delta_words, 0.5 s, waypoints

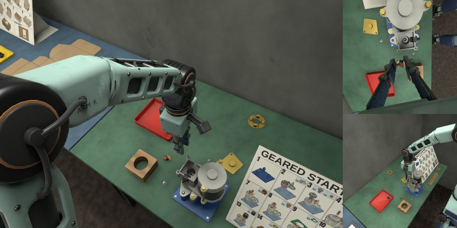R -30 651 382, -1 100 -1, -47 -1 -88, 23. Base. Camera 1719, -8 79 61, 100 10 0

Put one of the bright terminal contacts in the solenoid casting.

R right 41 down 35 near 22 cw 7 close 10 B500500500
